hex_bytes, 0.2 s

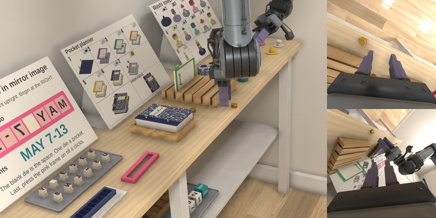R 266 598 1729, -59 40 -70, 49 -50 -71, 20. L 140 715 1542, 0 100 0, -26 0 -97, 42. Base. Camera 770, -4 43 90, 100 9 0

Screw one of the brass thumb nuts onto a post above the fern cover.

800800800800800800C9861684B7CD7FE8015128D9800800800
